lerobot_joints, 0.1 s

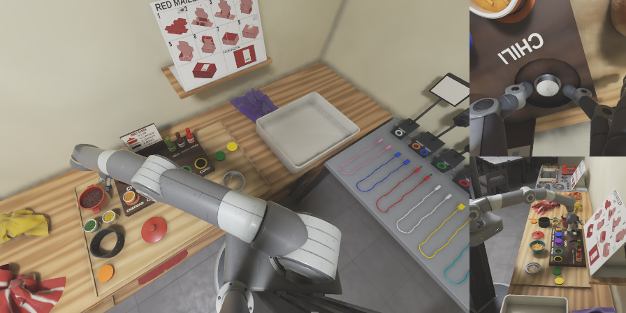R joints -69 83 0 34 -32 68 -37, 400 709 50, 22 2 -97, -7 100 0, 49, tips 0 -37 176, 30 119 162, 0 35 179, -30 118 162. Torso joints 869. Base. Camera 7 160 922, 51 2 -86, 4 -100 0
{"j1.pos": -68.6, "j2.pos": 82.8, "j3.pos": -0.5, "j4.pos": 34.5, "j5.pos": -31.8, "j6.pos": 67.7, "j7.pos": -37.2, "grip.pos": 32, "thumb_x.pos": 0.0, "thumb_y.pos": -37.0, "thumb_z.pos": 176.3, "index_x.pos": 30.3, "index_y.pos": 118.9, "index_z.pos": 162.1, "middle_x.pos": 0.0, "middle_y.pos": 35.2, "middle_z.pos": 178.6, "ring_x.pos": -30.3, "ring_y.pos": 118.0, "ring_z.pos": 162.5, "t1.pos": 869.3, "forward.pos": 0.0, "left.pos": 0.0, "turn_left.pos": 0.0}

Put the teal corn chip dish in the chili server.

{"j1.pos": -68.6, "j2.pos": 82.6, "j3.pos": -0.5, "j4.pos": 34.6, "j5.pos": -31.8, "j6.pos": 67.8, "j7.pos": -37.2, "grip.pos": 33, "thumb_x.pos": 0.0, "thumb_y.pos": -37.9, "thumb_z.pos": 176.2, "index_x.pos": 30.3, "index_y.pos": 123.0, "index_z.pos": 158.2, "middle_x.pos": 0.0, "middle_y.pos": 36.2, "middle_z.pos": 178.6, "ring_x.pos": -30.3, "ring_y.pos": 123.4, "ring_z.pos": 158.3, "t1.pos": 869.4, "forward.pos": -0.1, "left.pos": 0.0, "turn_left.pos": 0.0}
